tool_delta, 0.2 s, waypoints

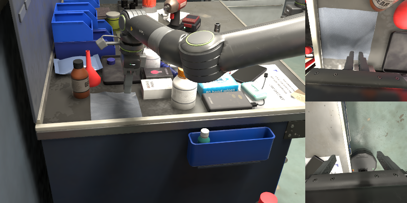R 548 503 1227, 0 100 0, 99 0 15, 110. L -63 549 912, -10 99 -3, -15 1 99, 12. Camera 1496, 1 55 84, 100 -3 0

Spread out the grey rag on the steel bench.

R501500501500500500500 L499530517501500500509
